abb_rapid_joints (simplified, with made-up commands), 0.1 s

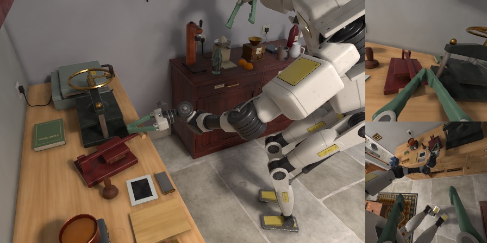R joints 128 46 -51 143 -74 17 -19, 403 -87 455, 21 65 -73, 68 -63 -37, 124. L joints 78 21 -87 62 55 -55 -120, 829 313 104, 89 41 -17, 43 -90 8, 0. Torso joints 417. Camera 455 1117 770, 14 -79 -59, -99 -17 -1
T_ROB_R: MoveAbsJ [128.1,45.7,-50.7,142.6,-73.6,17.0,-19.0], v10, fine, tool0;
T_ROB_R: g_MoveTo 124.0;
T_ROB_L: MoveAbsJ [78.3,20.6,-87.2,62.5,55.4,-55.0,-119.6], v10, fine, tool0;
T_ROB_L: g_MoveTo 0.0;
Set_torso [417.5];

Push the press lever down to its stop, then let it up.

T_ROB_R: MoveAbsJ [128.0,45.6,-50.9,142.2,-73.7,16.8,-19.4], v20, fine, tool0;
T_ROB_L: MoveAbsJ [77.6,19.5,-88.1,59.8,55.9,-53.7,-118.6], v150, fine, tool0;
T_ROB_L: g_MoveTo 0.3;
